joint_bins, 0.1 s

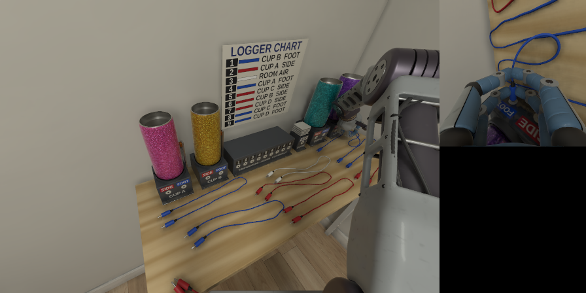R joints 26 57 68 -54 31 -100, 1010 -470 46, 29 -61 -73, -32 66 -68, 0, tips 18 -6 144, 18 4 144, -18 10 146, -18 -11 146. Torso joints 353. Base. Head 0 39. Camera 317 190 515, 77 0 -64, 0 -100 0

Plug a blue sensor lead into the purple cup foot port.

127 129 126 129 129 127 0 128 128 128 128 128 127 128 128 128 128 128 127 128 128 128 128 128 128
